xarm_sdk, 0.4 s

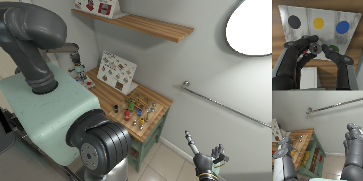R 409 -462 301, 91 35 -21, 30 -92 -25, 126, tips 0 -75 145, 23 74 147, 0 74 147, -23 74 147. L 437 645 70, -3 -6 -100, 17 98 -6, 24, tips 0 17 144, 23 -7 144, 0 -24 148, -23 -7 144. Base. Camera 4 -382 851, 58 45 -68, 64 -76 4
right.set_servo_cartesian([408.8, -462.1, 301.1, -129.8, -70.9, -30.8])
right.set_gripper_position(850)
right.move_thumb(0.0, -75.3, 145.1)
right.move_index(23.0, 73.7, 146.7)
right.move_middle(0.0, 73.7, 146.7)
right.move_ring(-23.0, 73.7, 146.7)
left.set_servo_cartesian([437.5, 645.3, 70.3, -176.3, -1.2, 170.1])
left.set_gripper_position(160)
left.move_thumb(0.0, 17.4, 144.4)
left.move_index(23.0, -6.9, 144.0)
left.move_middle(0.0, -24.0, 147.6)
left.move_ring(-23.0, -6.9, 144.0)
base.move(0.0, 0.0, 0.0)

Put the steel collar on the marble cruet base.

right.set_servo_cartesian([408.6, -462.1, 301.1, -129.6, -70.8, -31.0])
right.move_index(23.0, 73.6, 146.8)
right.move_middle(0.0, 73.6, 146.8)
right.move_ring(-23.0, 73.6, 146.8)
left.set_servo_cartesian([437.9, 645.5, 60.5, -176.4, -1.2, 170.1])
left.set_gripper_position(61)
left.move_thumb(0.0, 6.6, 139.9)
left.move_index(23.0, -7.6, 144.1)
left.move_middle(0.0, -5.2, 141.6)
left.move_ring(-23.0, -7.6, 144.1)
